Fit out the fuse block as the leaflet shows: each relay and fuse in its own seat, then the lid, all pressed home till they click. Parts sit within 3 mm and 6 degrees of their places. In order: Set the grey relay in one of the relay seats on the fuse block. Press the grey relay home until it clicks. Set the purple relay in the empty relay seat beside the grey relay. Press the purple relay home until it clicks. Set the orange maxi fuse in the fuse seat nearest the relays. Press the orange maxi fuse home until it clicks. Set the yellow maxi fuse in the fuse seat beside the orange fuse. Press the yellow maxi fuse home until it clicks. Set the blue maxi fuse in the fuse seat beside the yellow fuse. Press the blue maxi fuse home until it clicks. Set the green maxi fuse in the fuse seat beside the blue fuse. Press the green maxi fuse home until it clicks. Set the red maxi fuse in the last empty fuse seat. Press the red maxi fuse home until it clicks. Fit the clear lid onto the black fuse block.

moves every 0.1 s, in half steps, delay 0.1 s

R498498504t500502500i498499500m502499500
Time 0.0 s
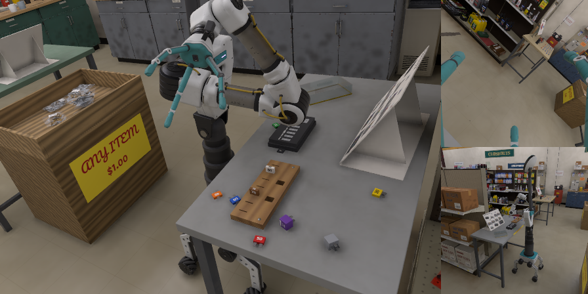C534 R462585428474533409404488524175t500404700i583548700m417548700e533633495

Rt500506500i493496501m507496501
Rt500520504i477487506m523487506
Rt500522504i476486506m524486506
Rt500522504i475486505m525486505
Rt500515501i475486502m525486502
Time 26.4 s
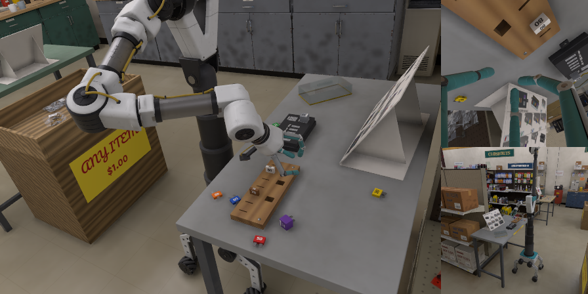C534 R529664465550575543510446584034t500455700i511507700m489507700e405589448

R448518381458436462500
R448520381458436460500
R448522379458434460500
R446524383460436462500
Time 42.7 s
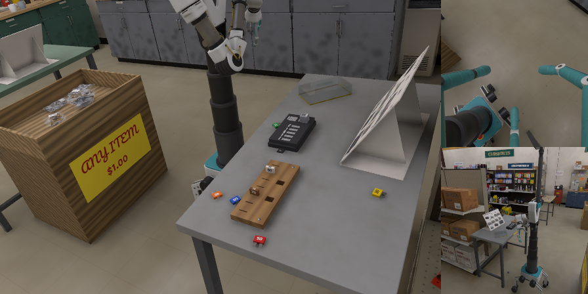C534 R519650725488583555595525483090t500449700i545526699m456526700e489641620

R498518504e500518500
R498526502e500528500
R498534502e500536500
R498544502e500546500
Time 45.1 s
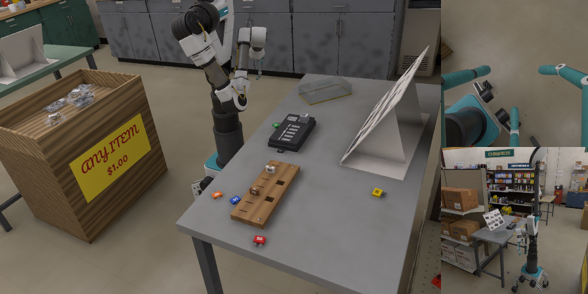C534 R519698725488583555595525483090t500449700i545526699m456526700e488687620

R500556504e502562502
R498554502500500500500e502562502
R498554502e502562502
R498554502e502562502
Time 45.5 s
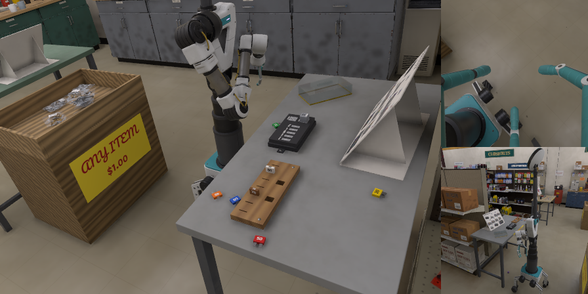C534 R519706725488583555595526483090t500449700i545526699m456526700e489697620

R500554502e504562504
R500558502e502564502
R500556502e502564504
R498558502e502564504
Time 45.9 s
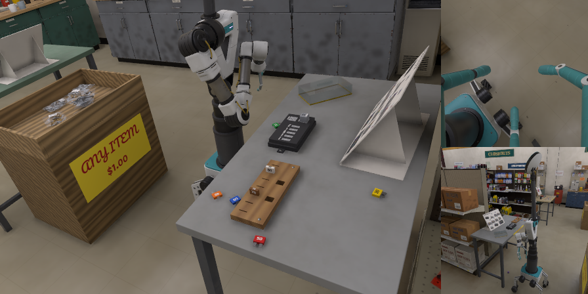C534 R519715725488583555595526483090t500449700i545526699m456526700e489706621

R498554502e505564506
R498558502e502566504
R498558502e502566504
R498558504e502566504
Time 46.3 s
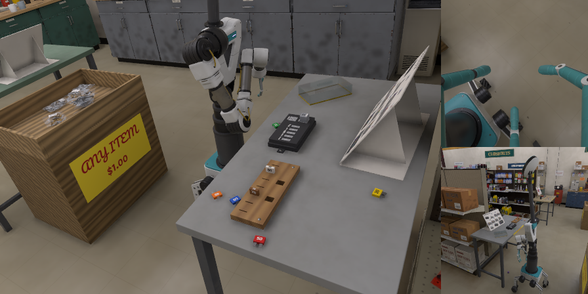C534 R519724725488583555595526483090t500449700i545526699m456526700e490716621

R500556502e503566506
R500558502e501566506
R500558502e501566506
R500556502e501566508
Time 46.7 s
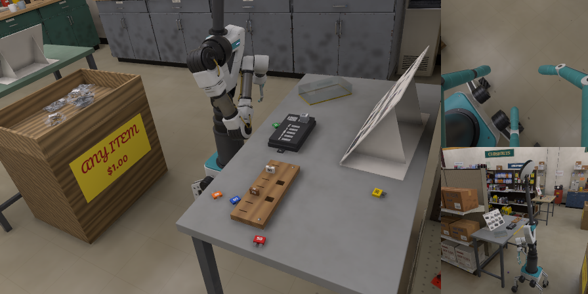C534 R519733725488583555595526483090t500449700i545526699m456526700e490726622

R500554502e501566508
R500554502e499566510
R500554502e499566510
R498550502e499566514
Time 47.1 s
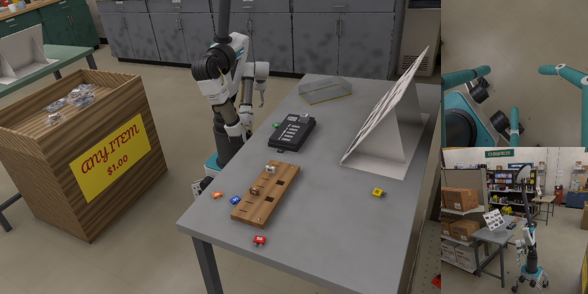C534 R519742725488583555595526483090t500449700i545526699m456526700e490736624

R500544502e502562518
R500534502e500550516
R500524502e495536515
R500516502e493520511
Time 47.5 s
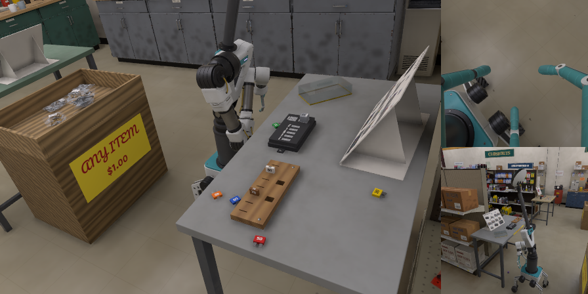C534 R519748725488583555595526483090t500449700i545526699m456526700e490746626

R498508502498500498500e493510507
hold
hold
R498502502500500500500
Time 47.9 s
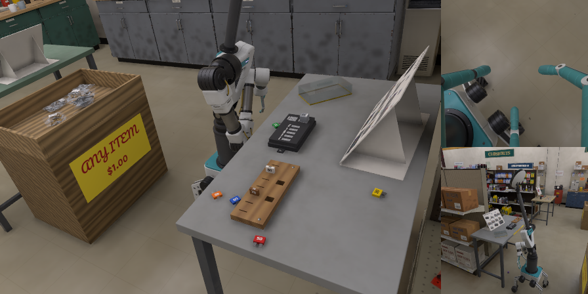C534 R519750725488583555595525483090t500449700i545526699m456526700e489749628

hold
R500500502
hold
R500504502e517504488
R498514502e543510468
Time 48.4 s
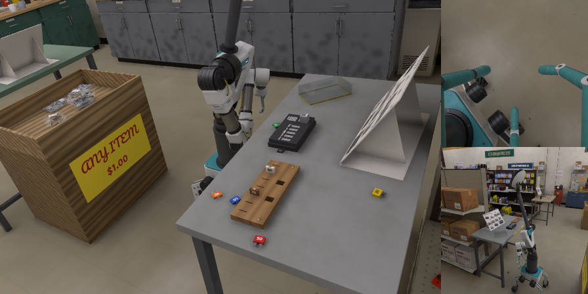C534 R519750725488583555595525483090t500449700i545526699m456526700e489749628

R498532502500500502500e564524453
R498550502e554542458
R498566502502500504500e531556471
R498566502e513564487
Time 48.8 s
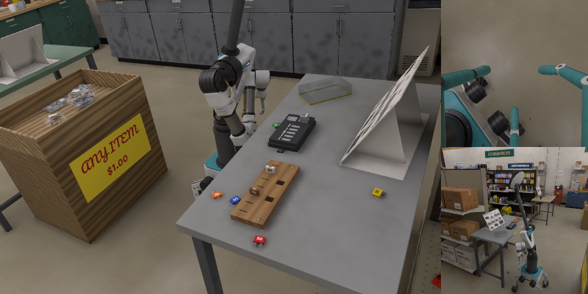C534 R519754725488583555595525482090t500449700i545526699m456526700e496751622

R496562504502500504500e502568496
R494554505505500506500e496568502
R493552507507500507500e492568505
R491548507507500509500e491568507
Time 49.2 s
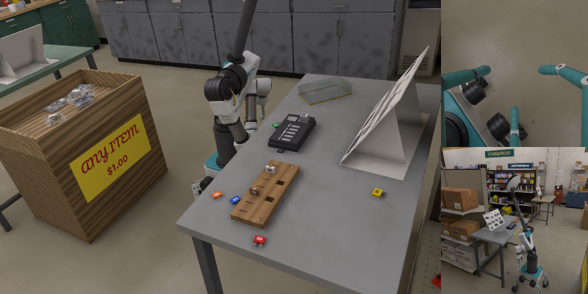C534 R519763725487582556595527483090t500449700i545526699m456526700e497761621

R491546509507500511500e489566509
R491544509507500511500e489564509
R491538509507500511500e491562513
R493526507e497552514
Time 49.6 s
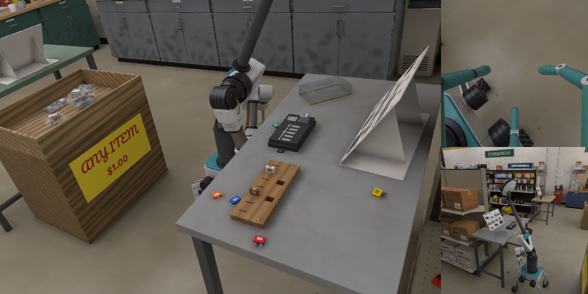C534 R517771726482578559593533484090t500449700i545526699m456526700e495772622

hold
hold
hold
hold
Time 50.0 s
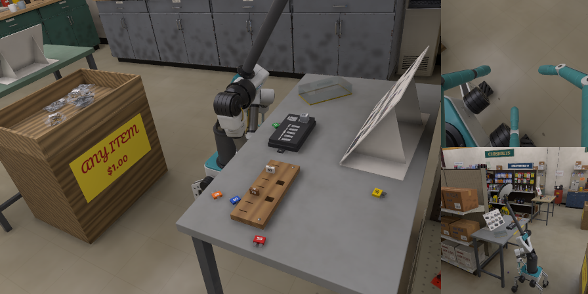C534 R516774727479576561592537485090t500449700i545526699m456526700e495778624

Rt500507500i492495500m507495500
Ri484491501m517490501
Ri485491501
Ri485491501m515491501
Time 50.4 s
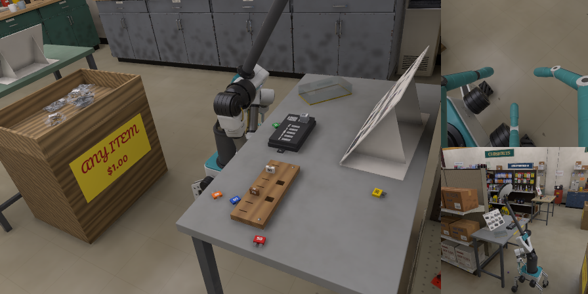C534 R516774727479577561592537485076t500454700i537522700m462521700e495778624

Ri485491500m516491500
Ri485491499m516491499
Ri488493499
hold
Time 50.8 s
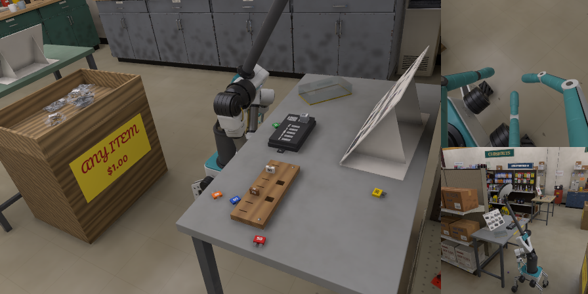C534 R516774727479577561592537485043t500455700i518510700m483509700e495778624

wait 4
R500500500
hold
hold
R507508487506494501500
R514516475512488501500
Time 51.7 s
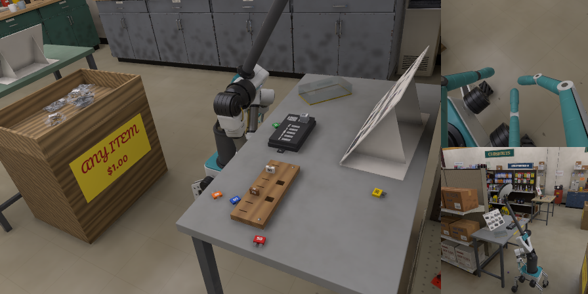C534 R516774727479576561592537485035t500455700i511506699m488507700e495778624

R525528451522480500500
R533536432530476495500
R542542413535474490500
R544546397541476484500
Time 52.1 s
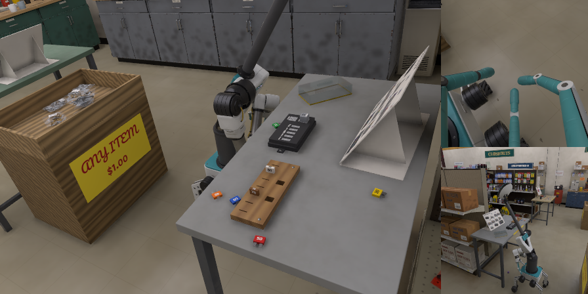C534 R518776723475572565592538494034t500456700i511506699m488507700e494780614

R545548385542478478500
R542550375541482472500
R541550365539486464500
R538550358536488456500
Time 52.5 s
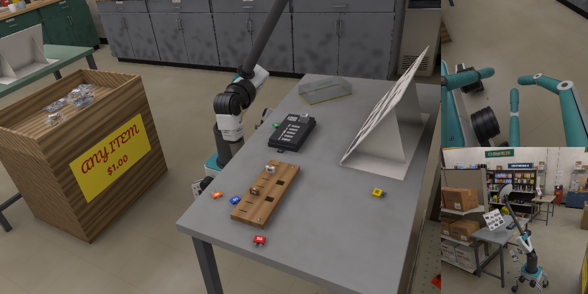C534 R525784705471558576595527515034t500456700i511506700m488507700e487779591

R535548350531490447500
R531548348524490441500
R529546344518490436500
R527546345511490433500
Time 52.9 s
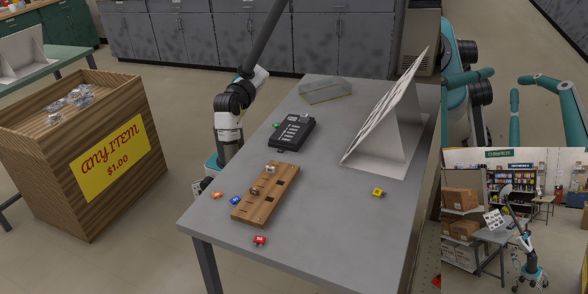C534 R531791683480550584597499523034t500456700i511506699m488507700e474771567

R524548343505488429500
R522548343499486426500
R523552345492484424500
R521554347486480423500
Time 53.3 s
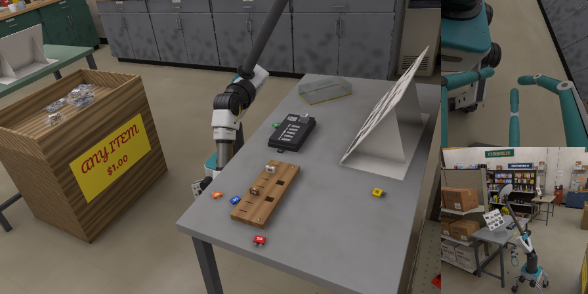C534 R536799659493551586589464528034t500456700i511506699m488507700e462758550

R521560351478476424500
R522568355472472424500
R520578359467466427500
R519588363461460430500
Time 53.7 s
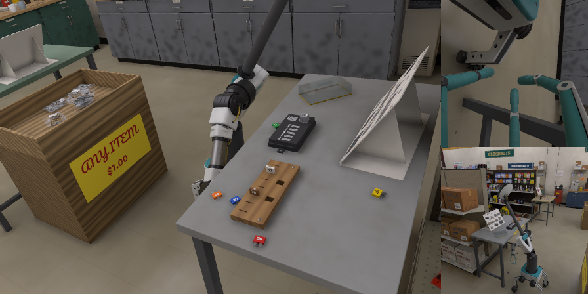C534 R540808636506558581564435541034t500456700i511506699m488507700e453747541

R513602370453454436500
R510612378450448441500
R505622389446440447500
R502630399445434453500
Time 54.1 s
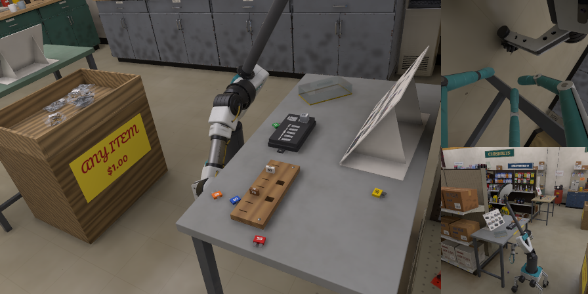C534 R543824614512571569527430567034t500456700i511506699m488507700e451743538

R499634412442428460500
R496636422442422466500
R494628436443418474500
R495620446444414480500
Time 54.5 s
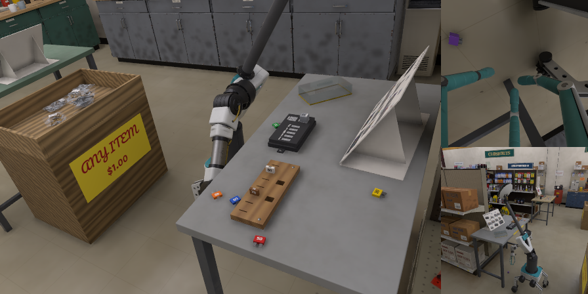C534 R543846598508586551484451586034t500456700i511506699m488507700e456746539

R498608456444412485500
R504598463447410489500
R511586471449410491500
R516574474449410495500
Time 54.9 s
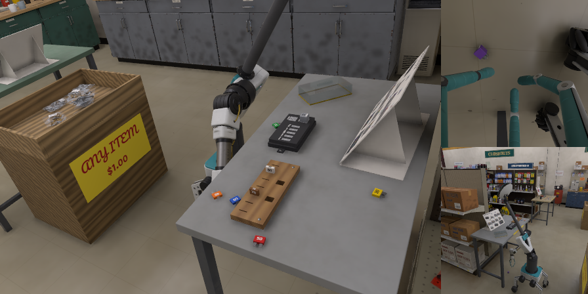C534 R542863590500596529446475580034t500456700i511506699m488507700e465753543

R522560480451408497500
R530550483452408499500
R539538486452408499500
R545528489452410501500
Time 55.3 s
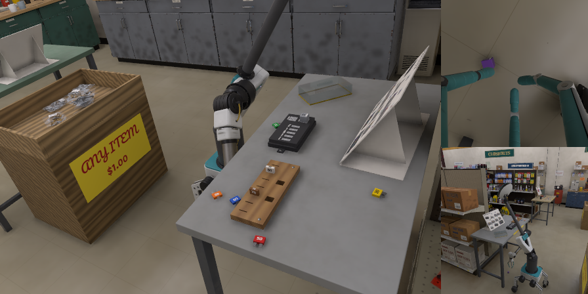C534 R544875584495600503413495549034t500456700i511506699m488507700e476759548

R548516493456418500500
R546510497462430502500
R538504498470446501500
R528500499478462500500
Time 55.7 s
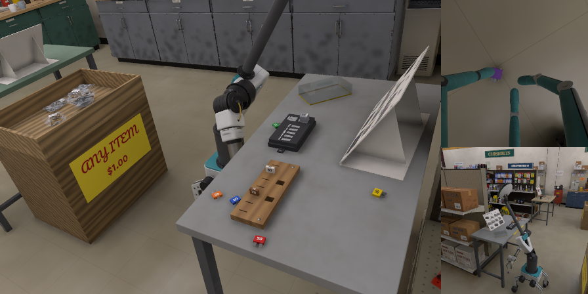C534 R552880580501597475400501500034t500456700i511506699m488507700e488763553

R516498498488476499500
R508498501494488501500
hold
hold
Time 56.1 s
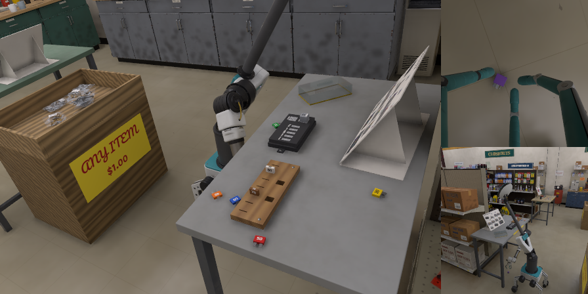C534 R556880579505594467401500483034t500456700i511506699m488507700e492763555

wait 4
R500496500
hold
hold
hold
R496526502500496498500
R495554507500494498500
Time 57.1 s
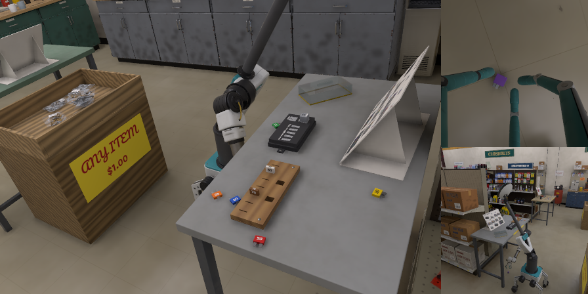C534 R556880580505594466402499482034t500456700i511506699m488507700e492763555

R493578511500492498500
R495582513500492498500
R497560508
R499534506500496500500
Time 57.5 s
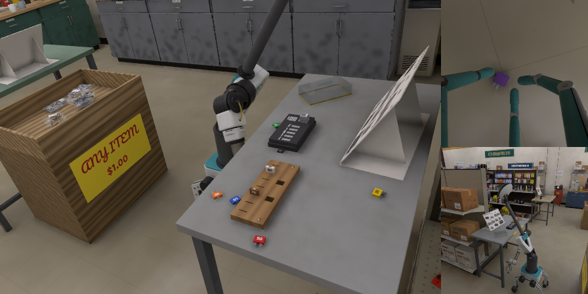C534 R555891581507594467402500479034t500456700i511506699m488507700e493766560

hold
hold
hold
hold
R500512500
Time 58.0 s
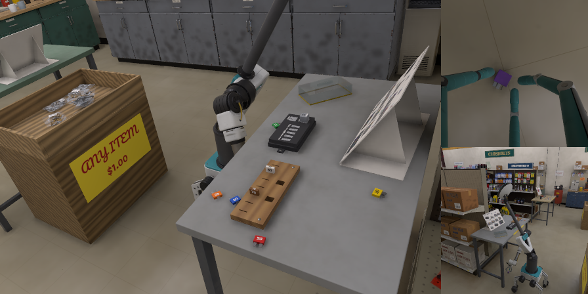C534 R555894581507594467403500478034t500456700i511506699m488507700e494768563

R500524500
R500538500
R500542500
R502540500
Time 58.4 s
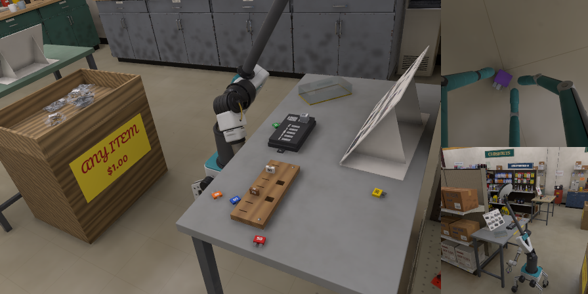C534 R555897581507594467403500478034t500456700i511506699m488507700e495769565

R502534502
R502524502
R502516502
hold
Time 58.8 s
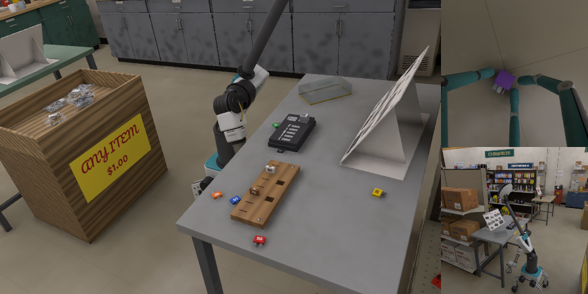C534 R555903581507594467403500478034t500456700i511506699m488507700e497771569

hold
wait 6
R502496500
hold
hold
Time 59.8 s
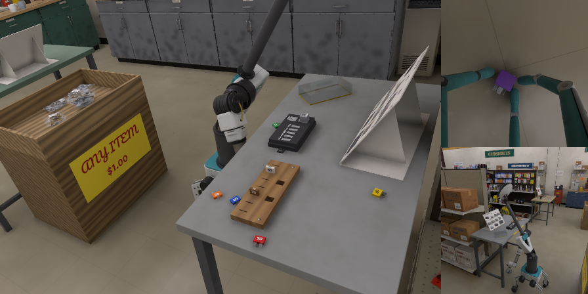C534 R555905581507594467403500478034t500456700i511506699m488507700e497771570

Rt500516500i494497500m506497500
hold
Rm505497500
Rt500507499i497497499m503497499
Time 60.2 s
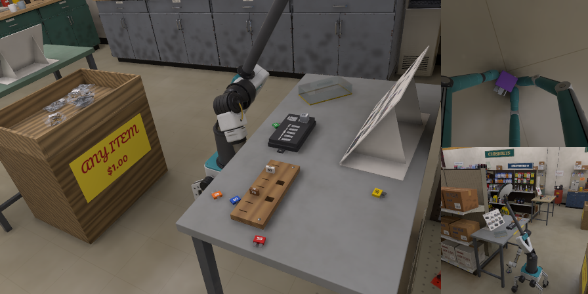C534 R556905581507594467403500478022t500467700i508505700m492505700e497771570

Rt500509498i495495498m504495498
Rt500512498i494493498m506493498
Rt500514497i493491497m507491496
Rt500516497i492490497m508490496
Rt500518496i492488496m509488495
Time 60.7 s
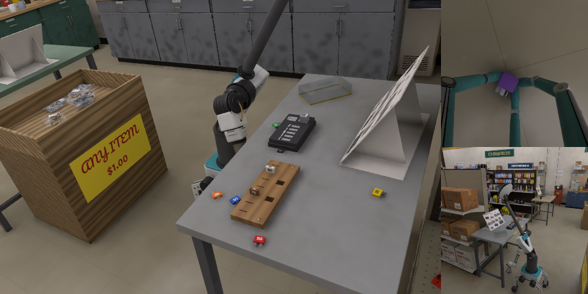C534 R556904581507594467403500478018t500469700i506505700m494505700e497771570

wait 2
R498478498
R496454496
R491420493500504498500
R483394490500506496500
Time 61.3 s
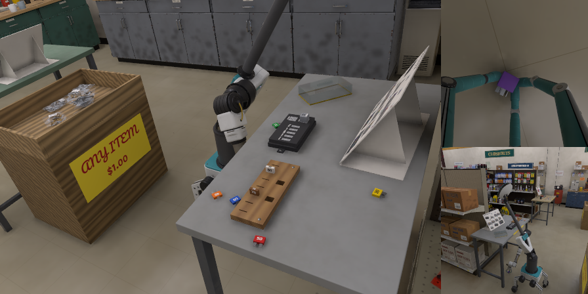C534 R555902581508594467403500478018t500469700i506505700m494505700e496770568

R475374486499510494500e451458414
R464362481499514494500
R453358477499518492500
R443360474499524490500
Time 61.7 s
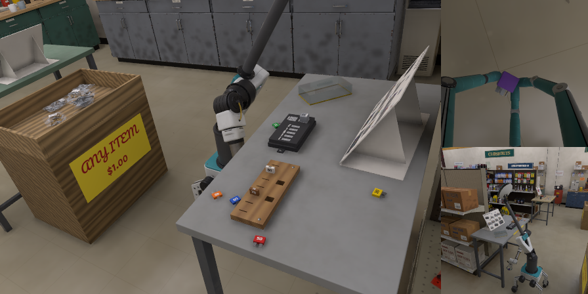C534 R552885579509594467402503482018t500469700i506505700m494505700e489764556

R431366471499528486500
R421372472498532484500
R411378471498536482500
R404384469498538480500
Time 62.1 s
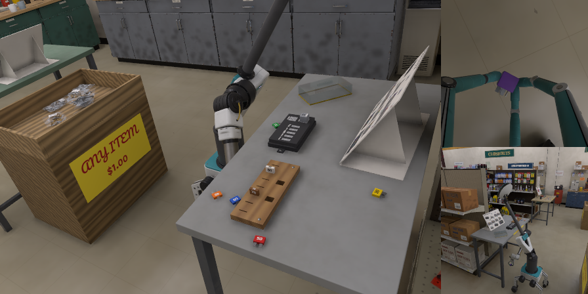C534 R543865575510593465401509495018t500469700i506505700m494505700e476757545

R394392468498542480500
R388400467500544478500
R380408470500544476500
R375414472500544476500
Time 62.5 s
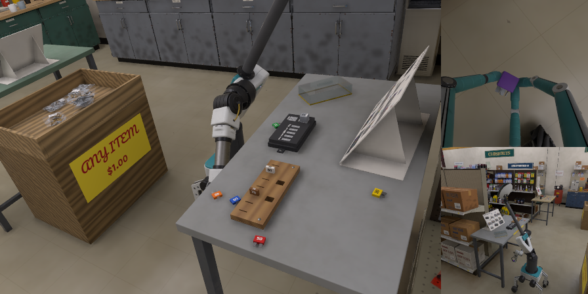C534 R528848570513592463403520516018t500469700i506505700m494505700e458747539

R371422475501546474500
R367428477501546474500
R363436480501546474500
R360442484502544476500
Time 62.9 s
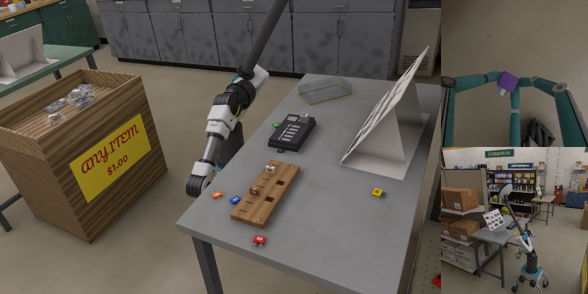C534 R508835566516590460413532538018t500469700i506505700m494505700e440732536

R356448488502542476500
R355454494504540476500
R352462503504536478500
R350468509504534478500
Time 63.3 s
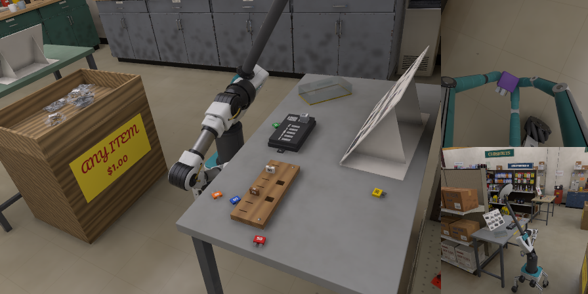C534 R489828563518589458427541555018t500469700i506505700m494505700e427715534

R349476517504530481500
R352480525502526484500
R366488531503518488500
R387492533501512492500
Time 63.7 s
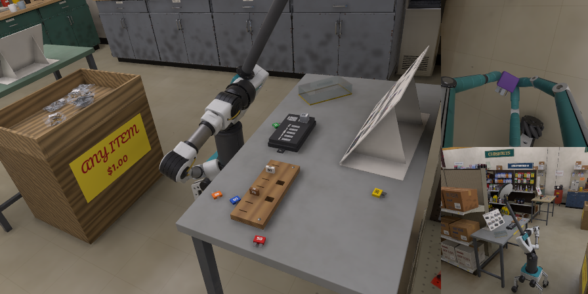C534 R467823564520587456444547568018t500469700i506505701m494505700e422702534

R414496529502508496500
R440498524
R465498516
hold
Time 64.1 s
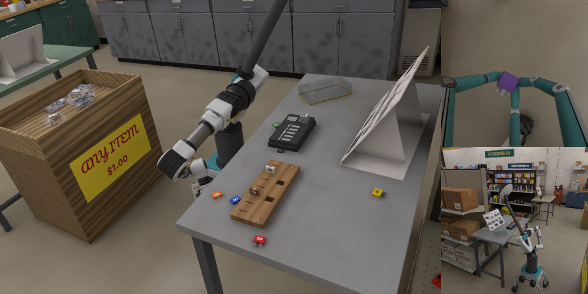C534 R449823569521587455451549572018t500469700i506505701m494505700e421702535

hold
hold
R498498502
hold
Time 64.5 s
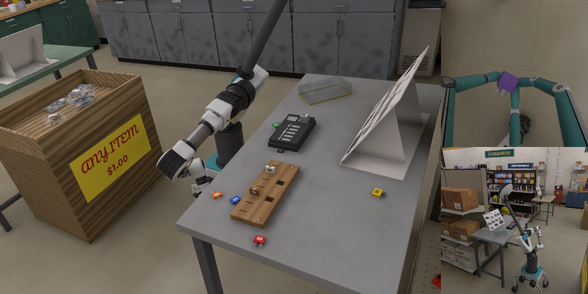C534 R446822570521587455451549572018t500469700i506505701m494505700e420702535

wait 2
R500496502
R502492500498500498500
R502484500e498486500
R502476500e494474503
R502466500e489460507
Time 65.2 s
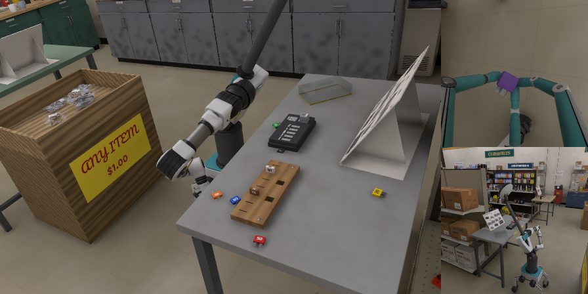C534 R447821570521587455451550572018t500469700i506505701m494505700e420702535

R502458500e485450510
R502450500e481440510
R502442500e481434510
R502434500500500498500e481428510
